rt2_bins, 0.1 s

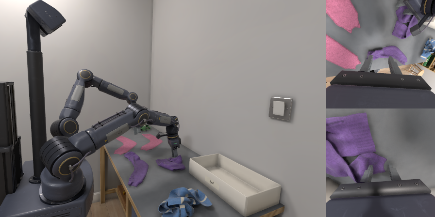R 660 40 775, 15 -4 -99, 26 97 0, 44. L 464 184 911, 4 -42 -91, 8 -90 42, 46. Base. Camera 94 -906 1231, 44 89 -14, 90 -44 4

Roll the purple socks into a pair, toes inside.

0 128 128 128 128 128 128 246 128 128 128 128 128 128 149 128 128 128
